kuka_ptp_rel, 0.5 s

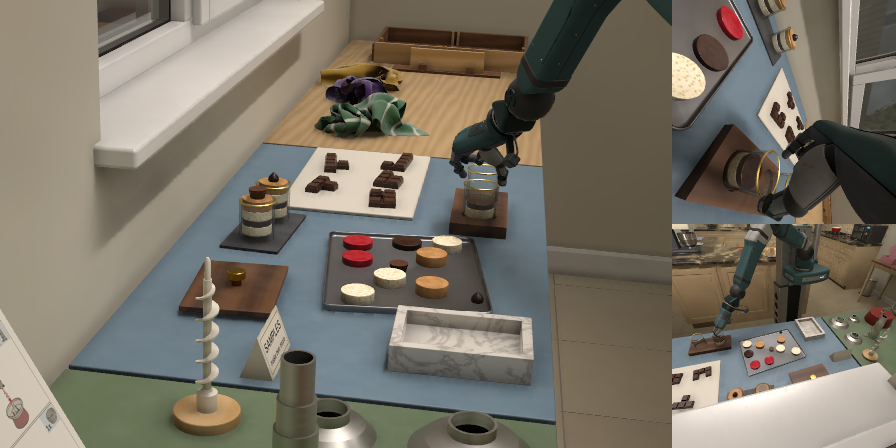R joints 71 55 90 -14 -49, 274 -655 877, -32 -48 -82, 84 -55 0, 39, tips 15 9 125, 15 84 126, 6 43 70. Torso joints 681. Camera 643 1232 1439, -6 -94 -33, -100 5 4

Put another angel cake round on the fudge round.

PTP_REL {A1 -0.33, A2 -4.49, A3 0.78, A4 7.35, A5 7.20}
GRIP(40.4)
SET_middle({middle_x 0.0, middle_y -0.1, middle_z 1.0})
